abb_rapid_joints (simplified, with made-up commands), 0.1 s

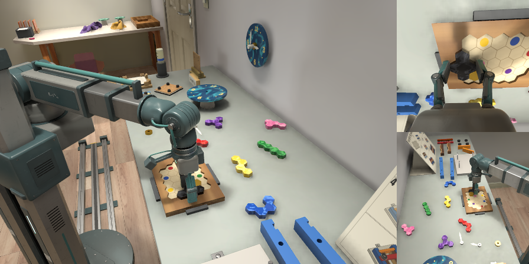R joints 90 90 77 77 0 -90 -50, 49 -614 946, 0 0 -100, 64 77 0, 56. Torso joints 687. Base. Camera -442 -978 1497, 72 47 -51, 52 -85 -5
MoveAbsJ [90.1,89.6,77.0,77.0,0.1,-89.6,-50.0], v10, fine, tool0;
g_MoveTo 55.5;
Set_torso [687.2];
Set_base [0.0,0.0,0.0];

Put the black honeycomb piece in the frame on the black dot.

g_MoveTo 70.7;
Set_base [0.1,0.1,0.0];
